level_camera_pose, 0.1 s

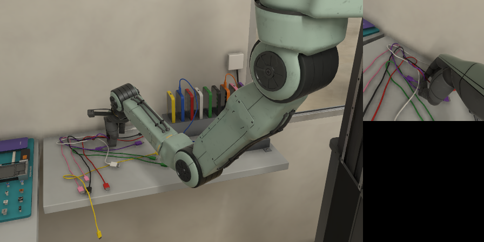R -249 747 1236, -12 99 -3, -24 0 97, 0, tips 22 48 129, 25 62 131, 8 54 76, -14 52 68. Camera 1612, 0 47 88, 100 1 0
R438687559488599497476500597000t500500500i500500500m500500500r500500500

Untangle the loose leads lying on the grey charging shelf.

R439683560t505529479i507474477m500500501
